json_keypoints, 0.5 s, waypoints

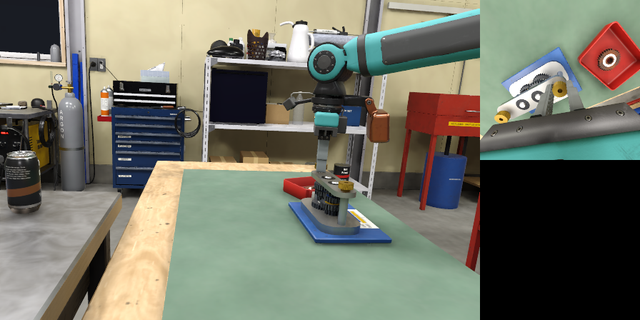R 416 -594 923, 0 0 -100, -60 -80 0, 25. Camera 951 54 1098, -44 -87 -21, -90 44 5
{"arm": {"points": [416.0, -594.1, 1043.3, 429.5, -576.1, 923.3, 402.6, -612.2, 923.3]}}

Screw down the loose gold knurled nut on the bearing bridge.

{"arm": {"points": [415.3, -594.1, 1043.4, 436.0, -575.2, 923.4, 394.6, -612.9, 923.4]}}
